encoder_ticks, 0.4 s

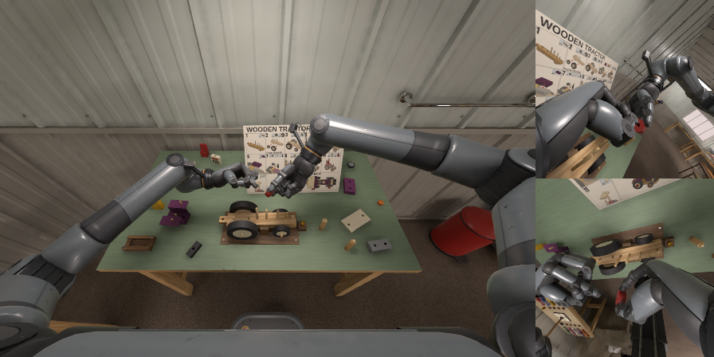R joints 66 58 -69 103 127 -72 100, 450 -12 1082, -62 77 -15, 8 -12 -99, 9, tips 17 30 123, 25 65 125, 6 45 64, -14 43 56. L joints 21 49 -30 102 133 -52 6, 478 36 1080, -54 -83 -11, -84 54 2, 0, tips 34 -47 87, 23 -38 120, 6 -44 76, -13 -40 71. Torso joints 777. Base. Head 0 50. Camera 127 0 1527, 64 0 -77, 0 -100 0
2803,2706,1257,3223,3491,1227,3189,9,17,30,123,25,65,125,6,45,64,-14,43,56,2290,2608,1703,3206,3564,1459,2113,0,34,-47,87,23,-38,120,6,-44,76,-13,-40,71,777,0,0,2048,2049,2617

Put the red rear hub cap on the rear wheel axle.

2803,2705,1257,3222,3491,1227,3189,0,20,46,118,24,49,119,6,45,64,-13,43,56,2344,2630,1669,3205,3537,1447,2179,0,26,-41,82,23,-46,123,6,-44,75,-13,-41,67,777,0,0,2048,2049,2617
